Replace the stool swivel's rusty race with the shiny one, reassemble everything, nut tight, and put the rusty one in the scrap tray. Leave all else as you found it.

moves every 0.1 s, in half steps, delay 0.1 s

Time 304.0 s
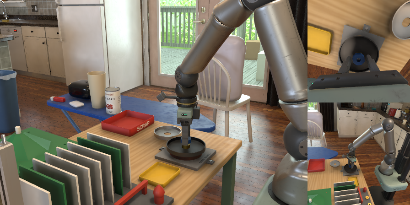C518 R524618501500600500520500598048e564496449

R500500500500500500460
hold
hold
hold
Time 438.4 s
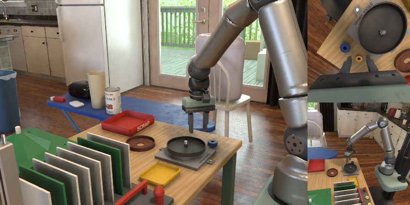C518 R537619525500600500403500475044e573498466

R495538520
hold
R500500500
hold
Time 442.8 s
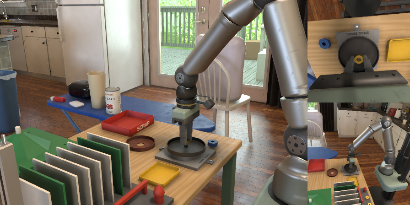C518 R524619501500600500446500416027e573496459

R500508500
R500510500
R500510500e501502510
R500510500e501502510
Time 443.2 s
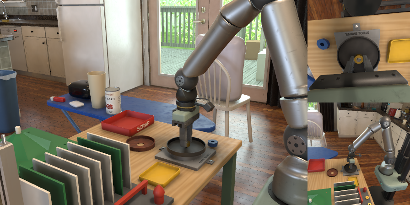C518 R524621501500600500446500416027e572497461

R500508500e498502506
hold
hold
hold
R500500500500498500523
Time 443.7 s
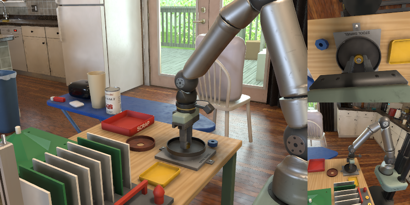C518 R524622501500600500446500416027e572497462

hold
hold
hold
R500496500
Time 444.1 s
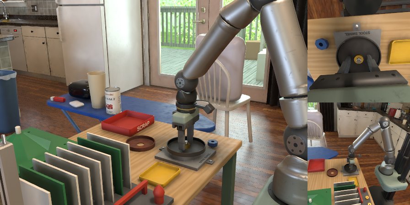C518 R524622501500600500446500416050e572497462

R500476500
R506456504500496500500
R527460518500476500500
R553476536500452500500
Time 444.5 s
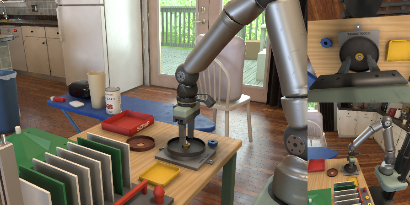C518 R525616502500600500450500414050e574496459

R568490547500434500500
R574498551500424500500
R574510553500420500500
R570524549500422500500
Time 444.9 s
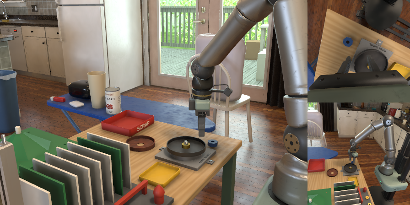C518 R540614512500600500499500400050e581494459

R553542534502438500500
R532550520502460500500
R513534509500480500500
R504512504
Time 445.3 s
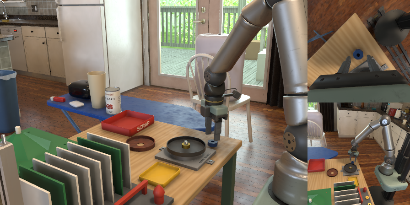C518 R550623519500600500538500408050e584497467

hold
hold
R500512500
R502524500500498500500
R502528500
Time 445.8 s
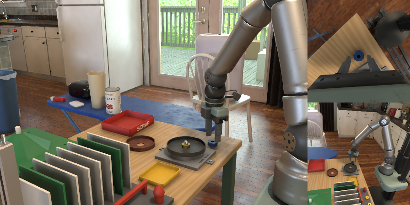C518 R551625519500600500539500408050e583498469

R502524498
R500516500
hold
hold
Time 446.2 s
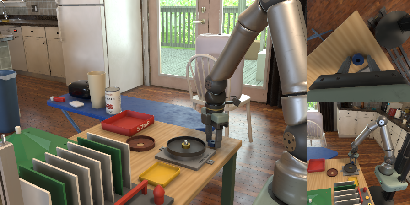C518 R551630519500600500540500408050e582500473

hold
R500500500500500500460
R500500498500500500460
R500500498500500500462
hold
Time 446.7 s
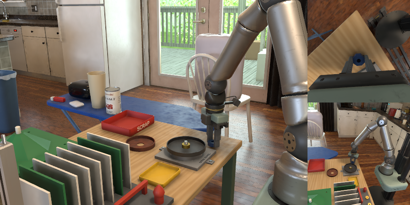C518 R551630519500600500540500408034e582500473

R500490502
R500474502
R496454498502492500500
R487436491500478498500
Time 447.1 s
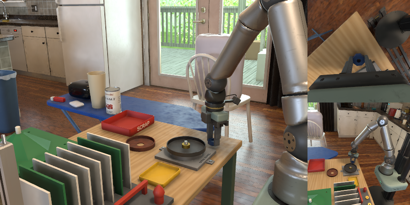C518 R551626519499600500541500409034e584497469

R477434484500456498500
R462448475500428500500
R451468467500408500500
R445484464498404500500
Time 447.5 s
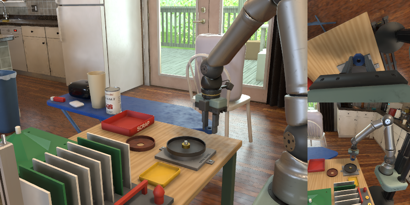C518 R546614516500600500569500427034e585495461

R441492462498404500500
R441498462500404500500
R441500462500406502500
R443500462500412502500
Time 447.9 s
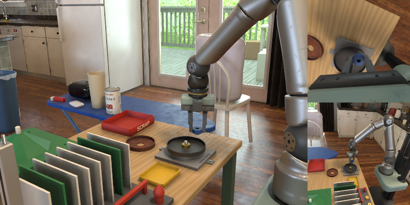C518 R533612507501600500600499493034e583494460

R458506471500436500500
R481518485500470500500e496508524
R496518496e499506520
R500510500
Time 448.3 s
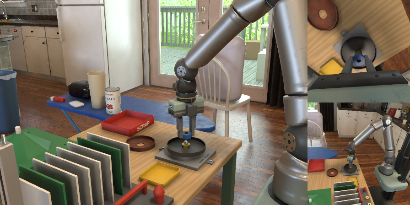C518 R524614501500600500592500540034e582496465

R500502500
hold
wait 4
R498502500
R498506500
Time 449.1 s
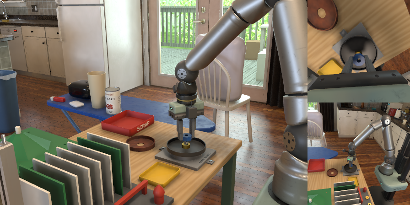C518 R524615501500600500592500540034e581496465

R500508502
R500506500
R500506500
hold
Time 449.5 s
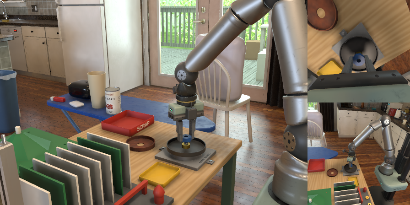C518 R524616501500600500592500540034e581497466

hold
R502502500500546500500
R504502500500594500500
R504502500500610500500
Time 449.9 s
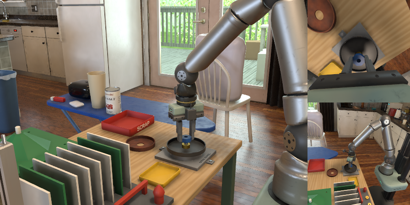C518 R524616502500600500596500527034e580496466

R504502500500612500500
R504502500500612500500
R504502498500610500500
R504502498500610500500
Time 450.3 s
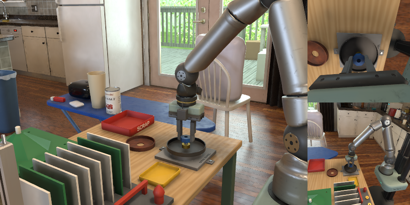C518 R524616501500600500578500437034e577496461

R504502498500612500500
R502502498500612500500
R502502498500612500500
R502502498500612500500
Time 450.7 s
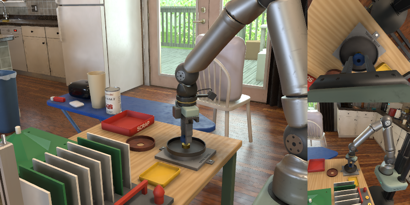C518 R524616501500600500505500400034e575495459

R502502498500612500500
R502502498500612500500
R502502498500612500500
R502502500500610500500
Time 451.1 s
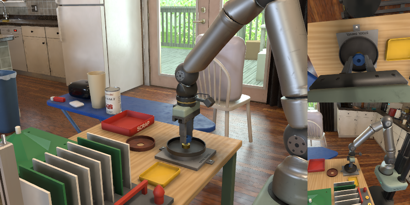C518 R524617501500600500436500423034e573495457

R502502500500610500500
R502502500500612500500
R502502500500612500500
R502502500500612500500
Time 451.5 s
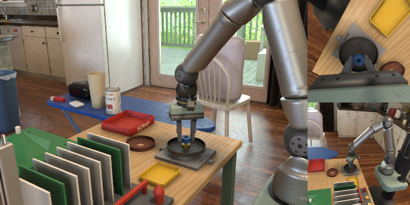C518 R524617501500600500400500496034e571495455

R502502500500612500500
R502502500500612500500
R502502500500612500500
R502502502500612500500
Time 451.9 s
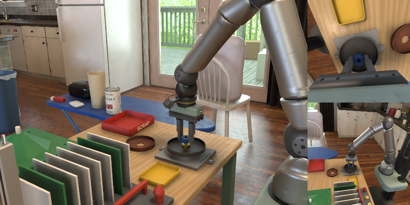C518 R524617501500600500439500580034e568495453

R502502502500612500500
R502502502500612500500
R502502500500602500500
R502502500500564500500
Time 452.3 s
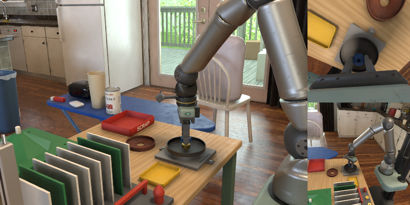C518 R524617501500600500509500600034e566496451

hold
R502502500500504500500
hold
R500500500
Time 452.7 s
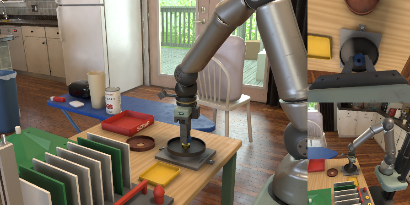C518 R524617501500600500537500593034e565496450

hold
hold
hold
R500500500500500500514
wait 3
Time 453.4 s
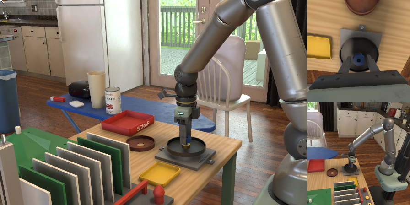C518 R524617501500600500537500593048e565496450

R500500500500496500500
R502500500500462500500
R504500500500418500500
R504498498500396500500
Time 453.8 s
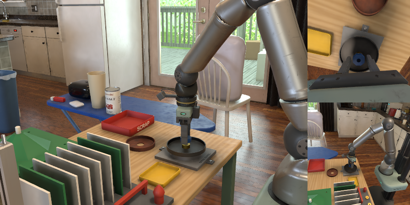C518 R524617501500600500506500600048e566496451

R502498498500392500500
R500500500500390500500
R500500502500388500500
R500500500500390500500
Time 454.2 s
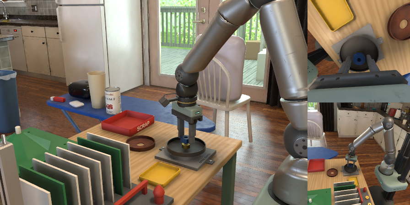C518 R524617501500600500437500578048e568495452

R500500500500390500500
R500500500500390500500
R500500500500390500500
R500500500500390500500
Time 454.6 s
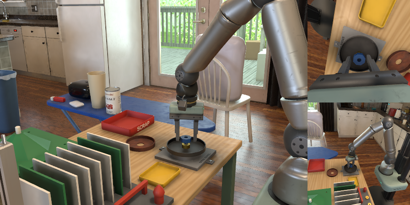C518 R524616501500600500400500505048e570495454

R500500500500390500500
R500500500500390500500
R500500500500390500500
R500500500500390500500
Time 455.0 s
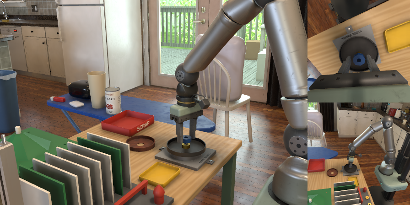C518 R524617501500600500438500422048e573495457

R500500500500390500500
R500500500500390500500
R500500500500390500500
R500500500500390500500
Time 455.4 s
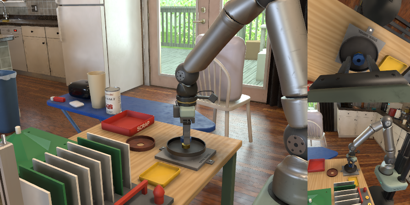C518 R524616501500600500507500400048e574495458

R500500500502390500500
R500500500502390500500
R500500500500390500500
R500500500500390500500
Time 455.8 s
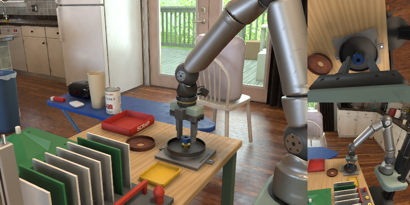C518 R524616501500600500585500448048e577496461

R500500500500390500500
R500502500500390500500e515504519
R500502500500394500500
R500500500500430500500
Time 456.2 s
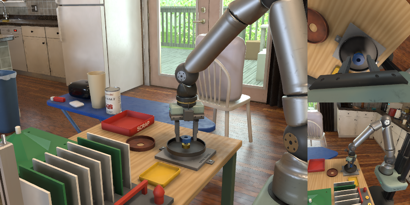C518 R524617501500600500596500528048e580496464

R500498500500472500500
hold
R500500500
R500500500500502500460
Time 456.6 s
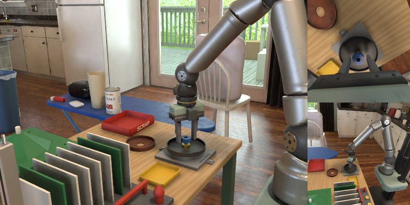C518 R524616501500600500592500540048e580496465

R500500500500500500460
R500500500500500500461
hold
R502500500500504500500
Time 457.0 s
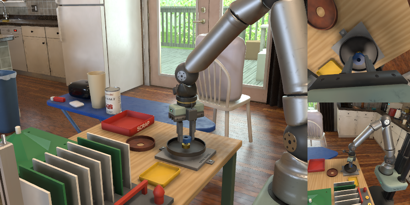C518 R524616501500600500592500540034e580496465

R502500500500538500500
R502500500500582500500
R502500500500606500500
R502500500500612500500
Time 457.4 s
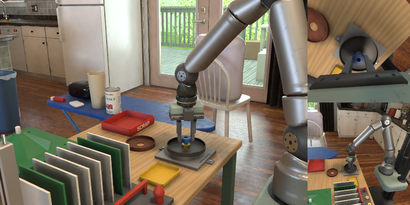C518 R524617501500600500600500500034e579496464

R502500500500612500500
R502500500500612500500
R502500500500612500500
R502500500500612500500
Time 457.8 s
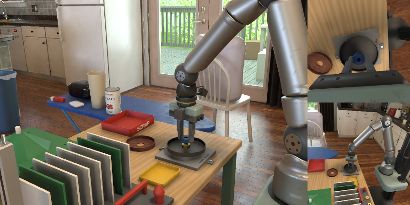C518 R524617501500600500566500425034e576496461

R504500500500612500500
R504500500500612500500
R504500500500612500500
R504500500500612500500
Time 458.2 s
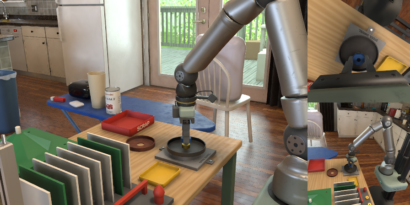C518 R524617501500600500488500401034e574496458

R504500500500612500500
R504500500500612500500
R504500498500612500500
R504500498500612500500
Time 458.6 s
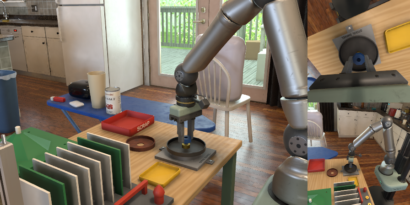C518 R524617501500600500418500443034e572495456

R504500498500612500500
R502500498500612500500
R502500498500612500500
R502500498500612500500
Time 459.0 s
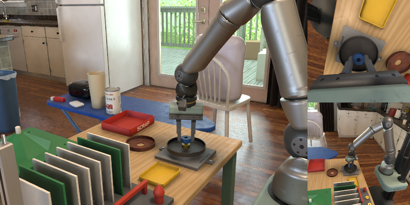C518 R524617501500600500406500534034e569495454

R502500498500612500500
R502500498500612500500
R502500498500610500500
R502500498500612500500
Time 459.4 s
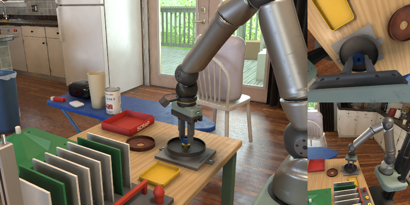C518 R524617501500600500453500588034e568496452

R502500498500612500500
R502500500500608500500
R502500500500574500500
R502500500500530500500
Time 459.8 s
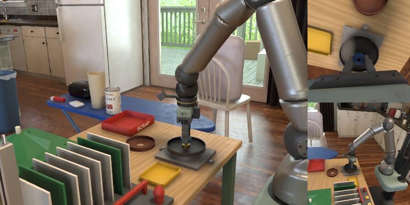C518 R524617501500600500534500594034e565496449

hold
hold
R502500500500500500514
hold
